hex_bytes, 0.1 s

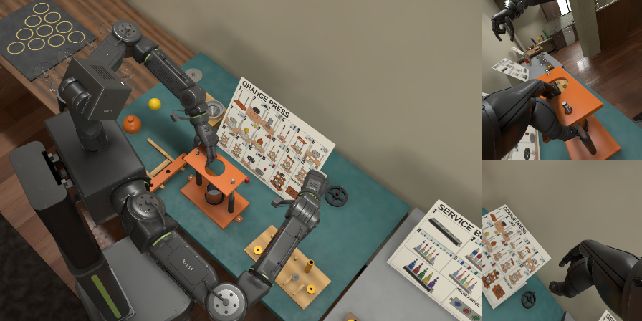R 259 1244 683, 16 91 39, 35 -42 84, 19, tips 12 18 104, 13 61 105, 5 36 62, -8 33 56, -18 33 50. L -64 1414 874, -14 94 -30, -69 13 71, 49, tips 12 -9 104, 19 -76 106, 4 -66 105, -8 -36 47, -18 -35 43. Base. Camera 1622, 4 85 52, 100 -5 0

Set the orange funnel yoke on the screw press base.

800800800800800800C458008008008008008008008008008008008008008008007CC80E88680080080092B800800800800800800800800800800800800800800800800800800
